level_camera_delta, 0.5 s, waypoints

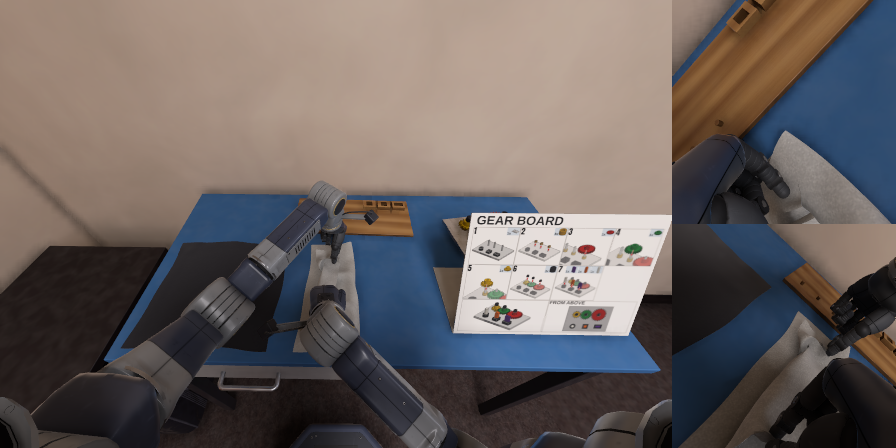R -35 594 266, -1 100 2, -8 -2 100, 0, tips 15 39 125, 17 53 126, 6 45 63, -10 43 56, -22 42 51. L 0 603 458, -8 93 -36, -19 -37 -91, 20, tips 15 -23 124, 15 -72 126, 6 -43 74, -10 -40 66, -21 -39 59. Base. Head 0 46. Camera 1478, 0 72 70, 100 0 0

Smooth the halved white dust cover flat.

R500500500500499500500t502516495i501486495m500500501r500500500l501499501 L500513499500500500501t500500500i500501499m500500500r500500499l500500500 B500500500
